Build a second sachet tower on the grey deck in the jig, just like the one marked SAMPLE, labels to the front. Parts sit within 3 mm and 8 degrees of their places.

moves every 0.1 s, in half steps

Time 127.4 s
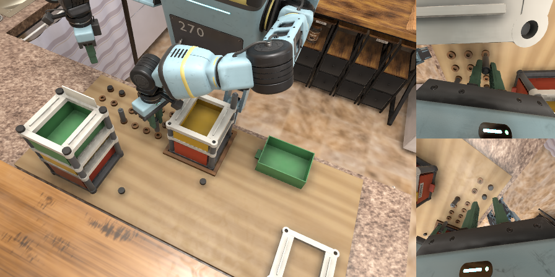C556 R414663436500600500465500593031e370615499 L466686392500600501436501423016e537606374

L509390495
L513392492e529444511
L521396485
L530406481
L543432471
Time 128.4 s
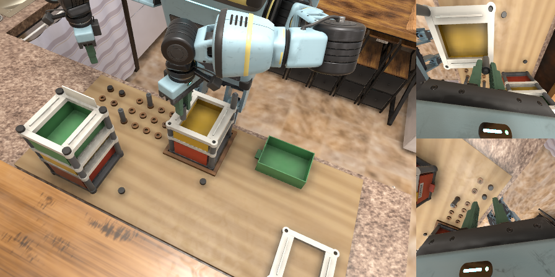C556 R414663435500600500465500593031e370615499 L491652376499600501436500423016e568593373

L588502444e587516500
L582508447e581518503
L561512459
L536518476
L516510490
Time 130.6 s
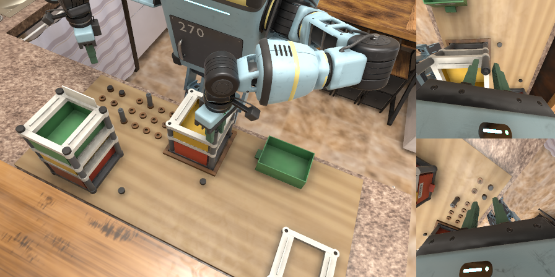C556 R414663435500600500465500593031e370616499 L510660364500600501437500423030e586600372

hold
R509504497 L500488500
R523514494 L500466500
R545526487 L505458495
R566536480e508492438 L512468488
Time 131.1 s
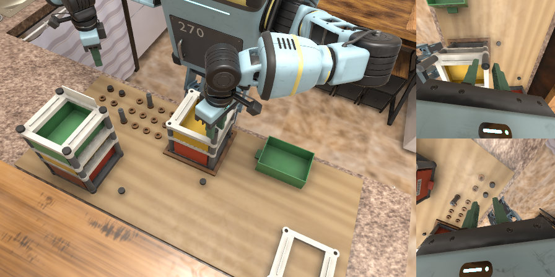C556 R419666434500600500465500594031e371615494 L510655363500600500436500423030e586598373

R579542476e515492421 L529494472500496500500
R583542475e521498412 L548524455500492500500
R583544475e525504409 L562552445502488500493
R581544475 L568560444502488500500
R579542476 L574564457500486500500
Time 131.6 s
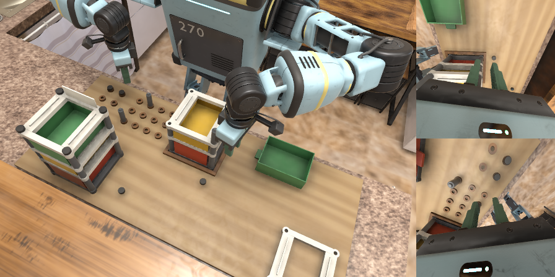C556 R441678428500600500464499593031e377615471 L523662352499600501442501418023e596604374

R577542478 L579570476498486500500e562534518
R564534482 L581570501498486500500
R544524489 L581564523500486500500
R525514494 L579564539500486500500
R511504498 L572562544500486500500
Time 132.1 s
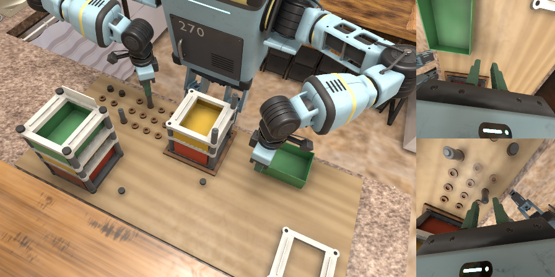C556 R456686424500600500465500594031e386619455 L544680354499600501454500411023e615615382

L557556538500490500500
R500500500 L537544524500494500500
L520530513
L507514505
hold
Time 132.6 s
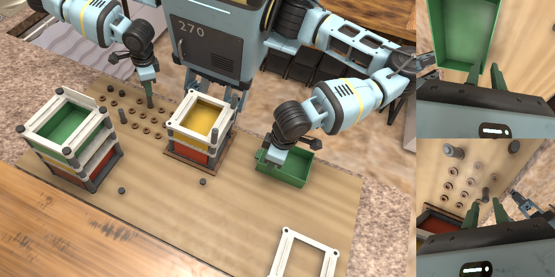C556 R456686424500600500465500593031e386619454 L553690360499600500459500409023e624621388

hold
R498516500
R498534500
R500540500
R500536500
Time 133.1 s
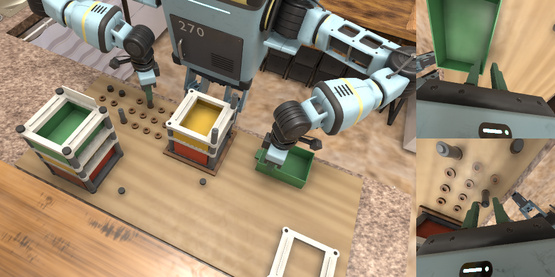C556 R456691424500600500464500593031e386622454 L553690360499600501459500409023e624621388

R500526500
R500518500e503502494
R500508500e503496496
L500500500
hold
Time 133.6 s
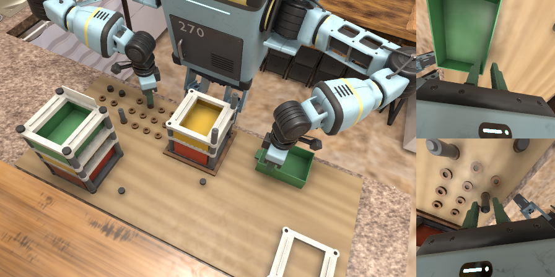C556 R456695424500600500464500593031e386624453 L553690360499600500459500409023e624621388

R500500500500500500469
R500500500
hold
hold
R500496500
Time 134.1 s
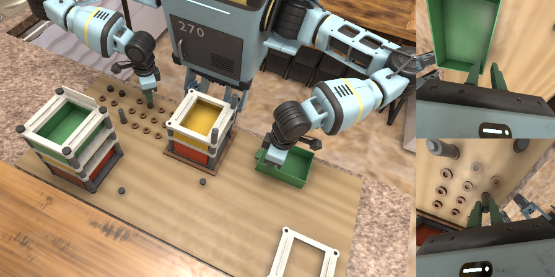C556 R456695424500600500465500593017e386624453 L553690360499600501459500409023e624621388

R503480496
R506458487
R518442464
R530434440 L500500500
R536432427
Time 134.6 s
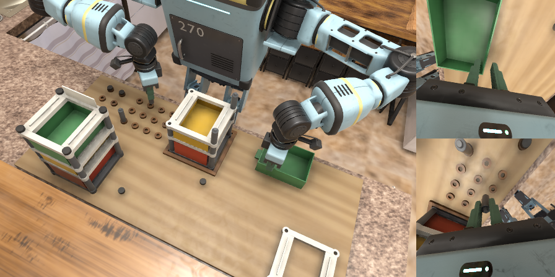C556 R460684417500600500465500594017e390618449 L553690360499600500459500409023e623621388

R540434419
R540436419
R540434419
R540434419
R539438421e565468462
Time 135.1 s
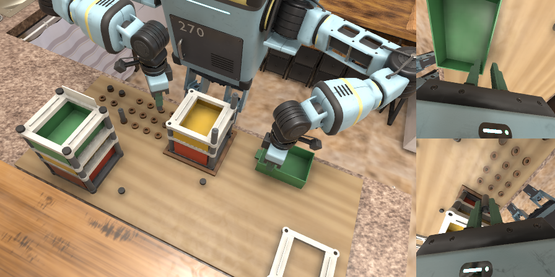C556 R470666395500600500465500593017e405610437 L553690360499600501459500409023e623621388

R539440423e569470465
R536448429e566478470
R527468444e552488478
R516488462
R507500481
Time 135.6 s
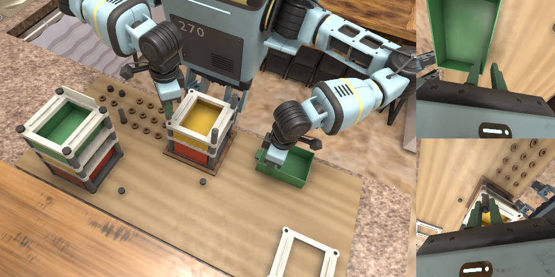C556 R479655378500600500464500593017e421605429 L553690360499600501459500409023e623621388

hold
hold
hold
R500510500
R500518500
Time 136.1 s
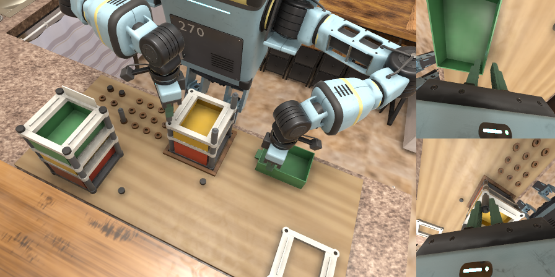C556 R479656378500600500465500593017e421605429 L553690360499600501459500409023e623621388

R500518500
R500512500
R500512500
R500512500
hold
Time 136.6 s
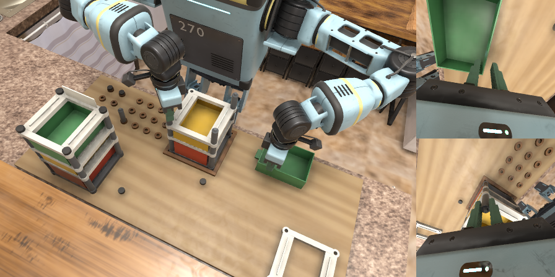C556 R479660378500600500465500593017e421607429 L553690360499600501459500409023e623621388

hold
R500504500500500500514
hold
hold
hold
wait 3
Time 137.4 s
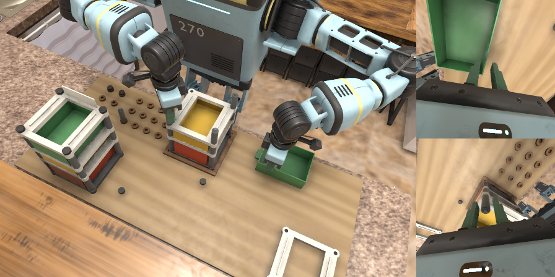C556 R479660378500600500465500593031e421608429 L553690360499600501459500409023e623621388

hold
R500486500
R500464500
R493448503
R482448511
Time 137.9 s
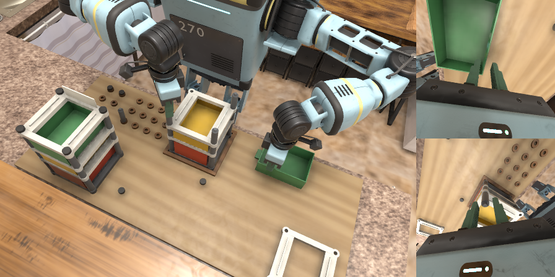C556 R478652378500600500465500594031e421604429 L553690360499600501459500409023e623621388

R461470526
R439504541
R421532550
R417548551
R419556551502500500500e423524552
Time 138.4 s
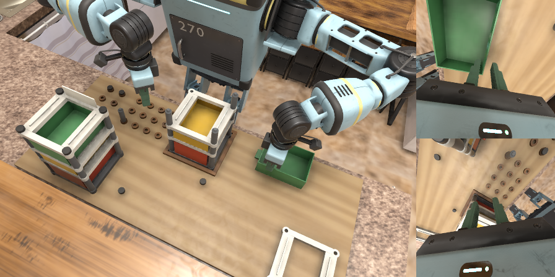C556 R460657390500600499464500593031e404606439 L553690360499600501459500409023e623621388

R423560550
R425562548
R427566547
R432572546
R441576539
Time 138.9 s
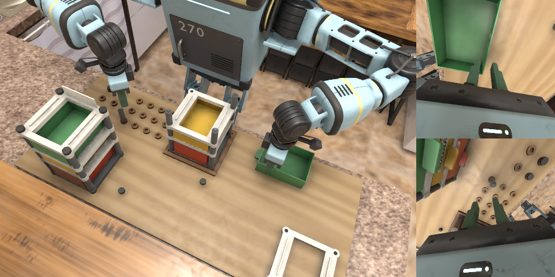C556 R440675402500600500464500593031e386615455 L553690360499600501459500409023e624621388

R457570529
R475556516
R489536506
hold
R500502500
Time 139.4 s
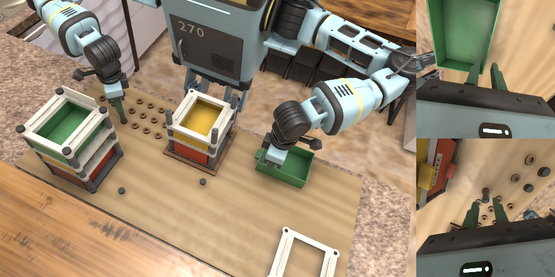C556 R436686405500600500464500593031e381622460 L553690360499600501459500409023e624621388

hold
hold
R500518500e500502498
R500534500
R500538500
R500534500
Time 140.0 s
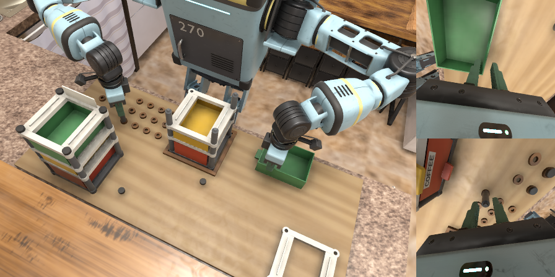C556 R436691406500600500464500593031e381624460 L553690360499600501459500409023e624621388

R500526500
R500516500
R500508500
hold
hold
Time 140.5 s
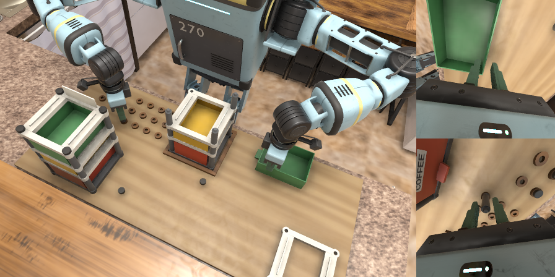C556 R436695406500600500464500593031e382627459 L553690360499600501459500409023e624621388

R500500500500498500469
hold
hold
hold
R500496500
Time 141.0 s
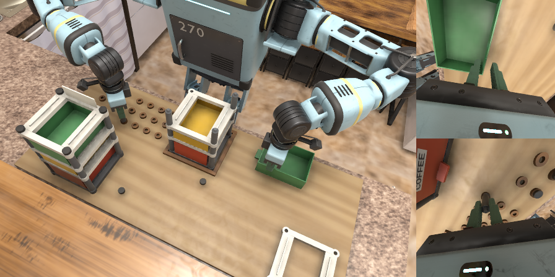C556 R436695406500600500464500593017e382627459 L553690360499600501459500409023e624621388

R504482501
R512464502
R536452502
R559446502
R574442504
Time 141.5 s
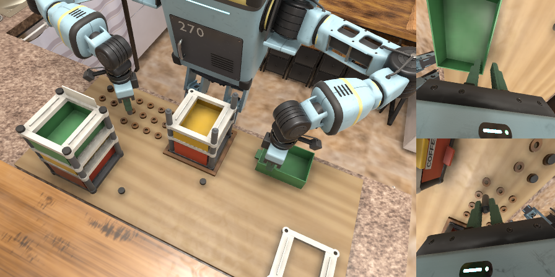C556 R445684406500600500464500593017e384622456 L553690360499600501459500409023e624621388

R582442505e540460454
R584442506
R586442504
R586446504
R585446504
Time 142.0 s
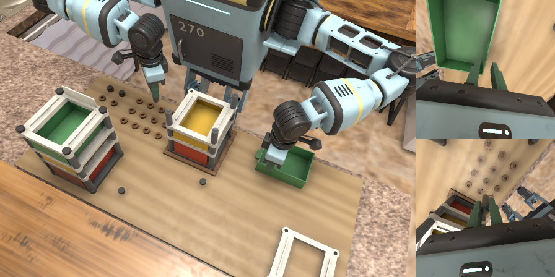C556 R468669408499600500464499593017e397612443 L553690360499600501459500409023e623621388

R586446504
R586448506
R584452506e566462468
R576456504e563464474
R560472504
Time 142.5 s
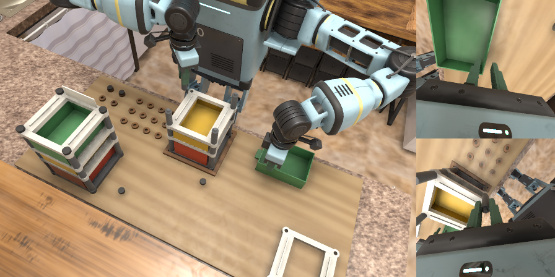C556 R489656409499600500464499593017e414602434 L553690360499600501459500409023e623621388

R540488503
R520496499
hold
hold
hold
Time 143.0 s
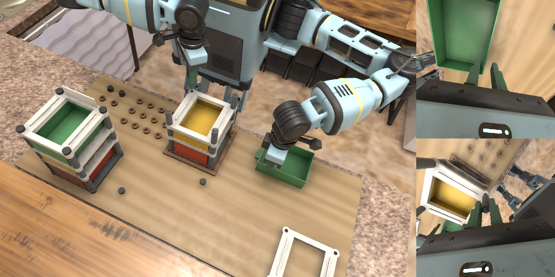C556 R493655409500600500464499593017e419601431 L553690360499600501459500409023e623621388

R500508500
R500516500
R500518500
R500514500
R500512500
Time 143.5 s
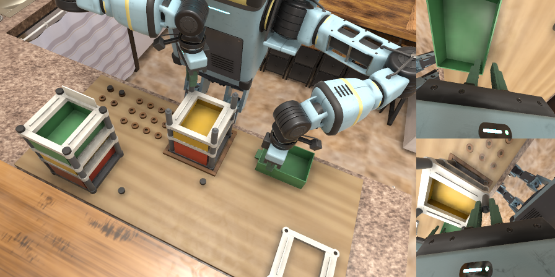C556 R493659409500600500464500593017e419603431 L553690360499600501459500409023e624621388

R500512500
hold
hold
L500516500
L498532500
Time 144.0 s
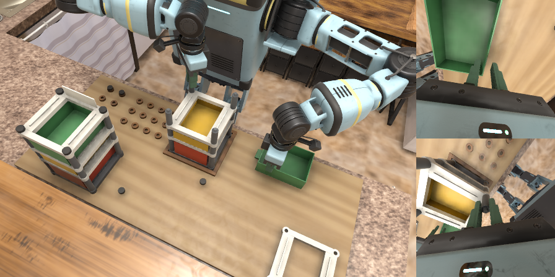C556 R493660409500600500464500593017e419603431 L553692360499600501459500409023e623621388

L500538500e491502492
L500534498
L500524500
R500504500500500500514 L500516500500498500476
L500508500
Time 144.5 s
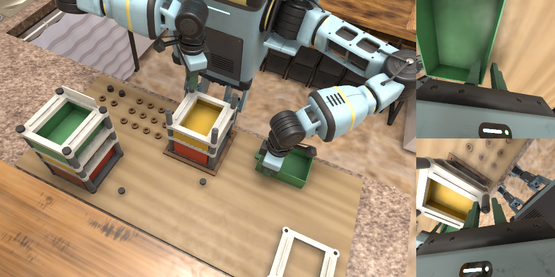C556 R493660409500600501464499593031e419604431 L553699360499600501459500409015e622622386

hold
hold
R500494500 L500496500500502500500
R500476500 L495476503500510500500
R498456500 L491454507500522500500
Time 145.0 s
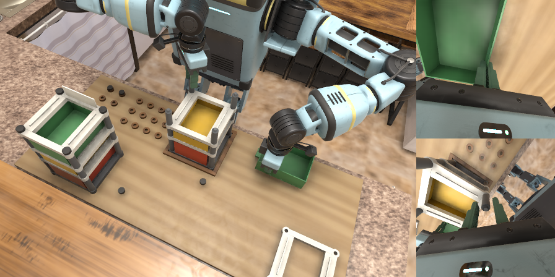C556 R493657409500600500464500593031e419603431 L552696360499600501455500411002e622622387

R489448506500498498500 L484434512500538500500
R473458514 L477424515500554500500
R445488523503496496500 L473424516500562500500
R424518532503494494505e422520542 L475432518500562498500e485470493
R413540536503492494500e411534550 L475436516500562498500e483468493
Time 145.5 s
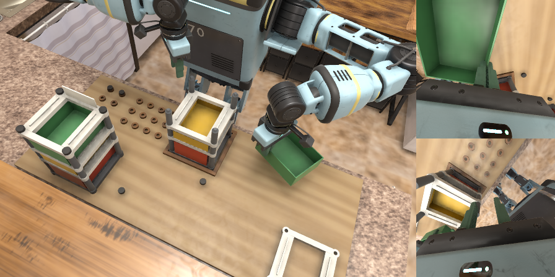C556 R480653415503600502460500592036e408602438 L547677364499600500416499445002e621616386

R413548538503490494500e412542556 L475436516500562498500
R415556539505490493500e415552561 L477440516502562498500
R417556537505490493500 L477436515502562500500
R417558537503490492500 L477436516500562500500
R417560537503490494500 L475434518500562500500
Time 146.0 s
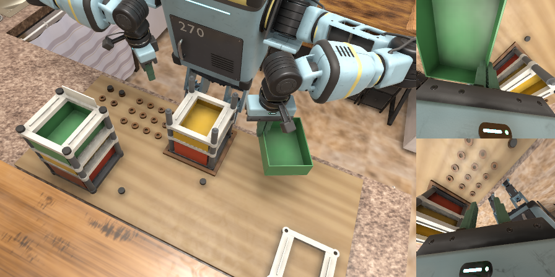C556 R457668425510599505452500588036e385615456 L540660368499600500400499501002e616609384

R419560537505490495500 L472432520500560498500
R421562536505490495500 L471430517500558498500e471464491
R421566534505490495500 L475444516500546498500e477468494
R425568534505492495500 L480464513500530500500e480476497
R434572532505492495500 L489484506500514500500
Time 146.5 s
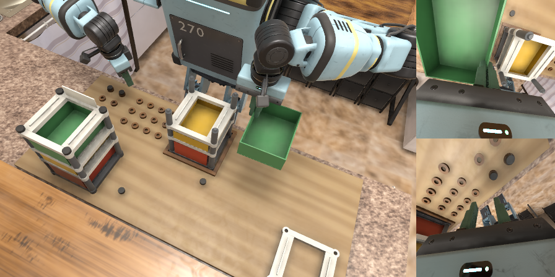C556 R437686434515598511444500583036e373628479 L534646372499600501409499541002e610602382

R443570525503492496500
R463562518503496496500
R480544509502498498500
R493524503500498500500
hold
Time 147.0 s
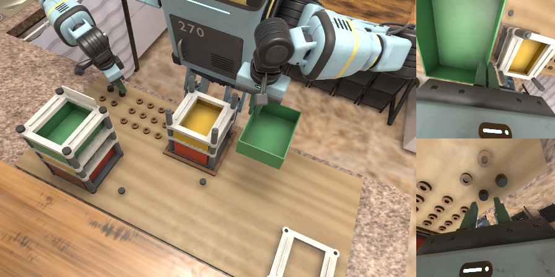C556 R430698437517598513441500581036e371635489 L534646372499600501409499541002e610601382

R500500500
hold
L498498502
L489486508
L475474518
L450474534
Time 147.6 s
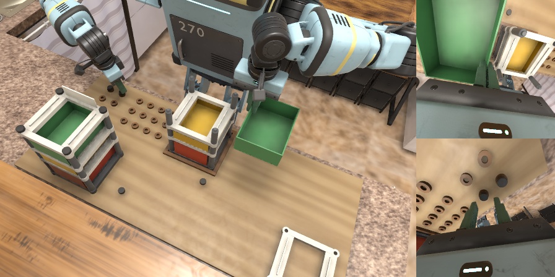C556 R430698437517598513441500581036e371635489 L531643374500600501409499541002e607599382

L427480549e434458483
Re500492498 L416488557e421456485
L414494557e417460486
L416498557e414464490
L418502557e414470494
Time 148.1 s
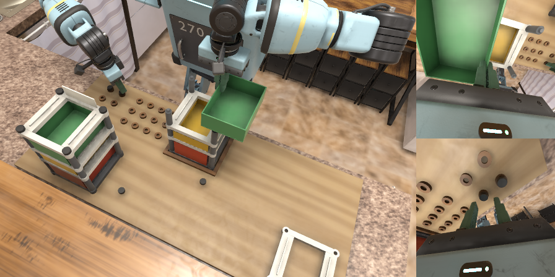C556 R430698437517598513441500581036e371634489 L510641389500600501409500541002e586588378

L422504556500502502500e415474498
L427508551e421480501
L445512536e439488502
L468516523
L486522510
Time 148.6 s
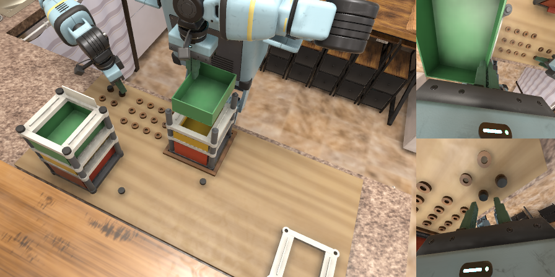C556 R429698437517598513441500581036e371634489 L494643400499600501409499542002e568584378

L498530502
L500536498
L500542498
L500546500
L500544500e493510495
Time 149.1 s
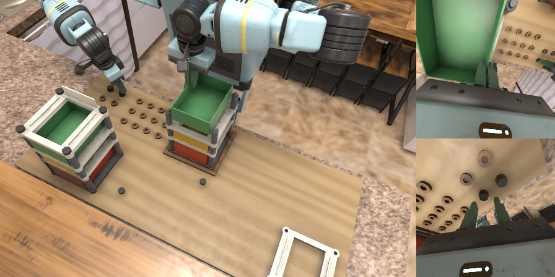C556 R430698437517598513441500581036e371634489 L493653400499600501409499542002e566588375

L502532500e496506497
L500520498
L500510500
hold
hold
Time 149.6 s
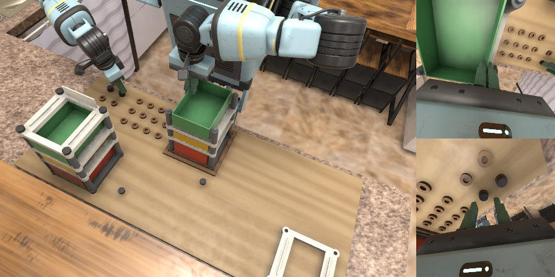C556 R430698437517598513441500581036e371633489 L493659401499600501409499542002e565590375

hold
L500502502
hold
L500504502
L500506500
L500510500
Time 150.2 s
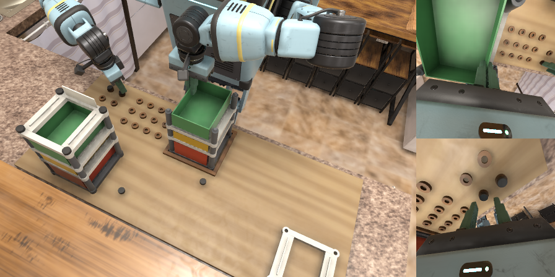C556 R430698437517598513441500581036e371633489 L493660401499600501409499542002e564590375

L500510500
L500508500
L500504500
L500502500
hold
hold
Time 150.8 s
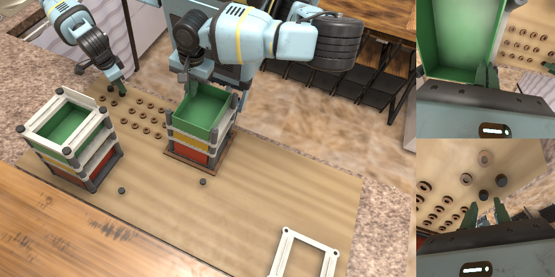C556 R430698437517598513441500581036e371633489 L493662401499600501409499542002e564591374

L500502500500500500513
hold
hold
hold
L500486500
